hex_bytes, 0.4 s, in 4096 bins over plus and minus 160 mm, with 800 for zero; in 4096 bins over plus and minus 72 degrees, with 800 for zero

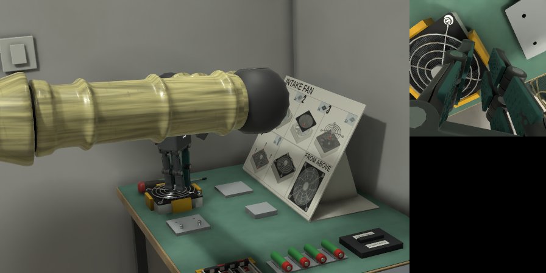R -100 550 1496, 1 100 1, -45 1 -89, 20. Base. Camera 631, -2 28 96, 100 6 0

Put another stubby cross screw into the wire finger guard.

95CBAD8048018024EED1A800800800
